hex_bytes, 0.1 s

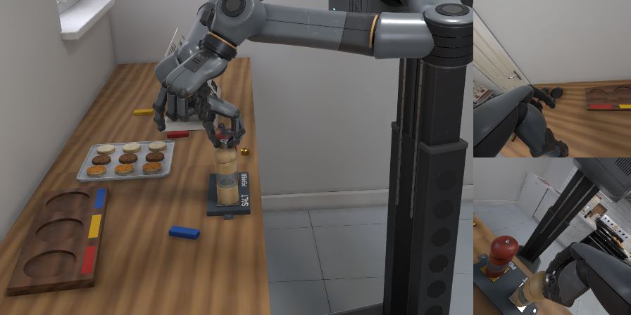R -63 577 1400, 0 100 0, 99 0 16, 18, tips 16 29 123, 25 64 125, 6 63 124, -13 40 65. L -119 389 1057, -12 98 17, 77 -2 63, 46, tips 17 -4 124, 27 -88 125, 6 -44 75, -13 -40 66. Base. Camera 1610, -2 41 91, 100 6 0

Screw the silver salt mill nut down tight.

800800800806805A7FFA08038197F28007EF7F98007F17F68008007EF800800800800800800864800800800800800800800800800800800800800800800
